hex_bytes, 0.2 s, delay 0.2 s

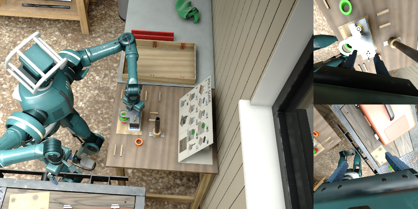R -345 1460 599, 0 100 0, -39 0 -92, 110. L -63 1713 1047, 0 100 0, 82 0 -58, 50. Base. Camera 1871, 3 84 54, 100 -4 0

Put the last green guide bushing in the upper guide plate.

8008008008008008000009DA64981780780582F5DE800800800
